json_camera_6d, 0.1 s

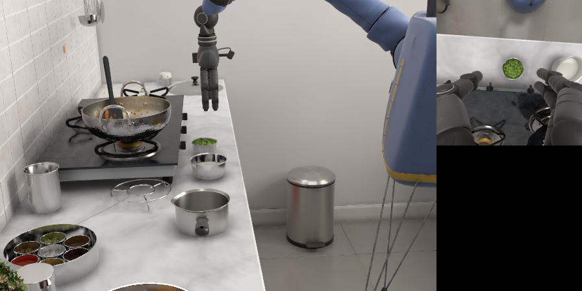R -27 -153 1936, 4 94 33, 3 33 -94, 109, tips 0 -67 177, 15 65 178, -15 65 178. Base. Camera 658, -4 -95 -32
{"arm": {"position": [-0.027, -0.153, 1.936], "rotation": [0.999, -0.050, 0.019, 0.034, 0.329, -0.944], "gripper": 0.109, "thumb": [0.000, -0.067, 0.177], "index": [0.015, 0.065, 0.178], "middle": [-0.015, 0.065, 0.178]}, "base": [0.000, 0.000, 0.000]}

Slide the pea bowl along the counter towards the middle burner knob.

{"arm": {"position": [-0.028, -0.152, 1.936], "rotation": [0.999, -0.051, 0.018, 0.034, 0.328, -0.944], "gripper": 0.109, "thumb": [0.000, -0.067, 0.177], "index": [0.015, 0.065, 0.178], "middle": [-0.015, 0.066, 0.178]}, "base": [-0.043, 0.010, 0.000]}
